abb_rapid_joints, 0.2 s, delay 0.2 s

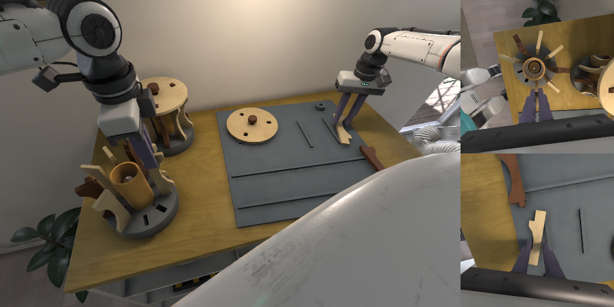R joints 85 74 -104 50 102 -76 -165, 402 -671 45, -2 2 -100, 65 76 0, 30. L joints 103 3 -99 78 105 -85 -34, 458 -44 183, 0 -1 -100, 95 -30 0, 7. Torso joints 379. Base. Head -32 50. Camera 135 -41 533, 54 -34 -77, -53 -85 0
T_ROB_R: MoveAbsJ [84.6,73.7,-103.7,49.6,101.7,-76.5,-164.8], vmax, fine, tool0;
T_ROB_R: g_MoveTo 29.7;
T_ROB_L: MoveAbsJ [103.1,3.1,-98.5,77.8,104.6,-85.0,-34.4], vmax, fine, tool0;
T_ROB_L: g_MoveTo 7.0;
Set_torso [379.0];
Set_base [0.0,0.0,0.0];
Set_head [-32.2,50.1];

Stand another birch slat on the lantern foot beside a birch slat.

T_ROB_R: MoveAbsJ [82.3,72.9,-103.6,48.4,102.9,-74.7,-165.4], vmax, fine, tool0;
T_ROB_L: MoveAbsJ [101.3,3.2,-99.4,78.5,103.1,-83.4,-33.9], vmax, fine, tool0;
T_ROB_L: g_MoveTo 0.0;
Set_base [0.1,-0.1,0.0];
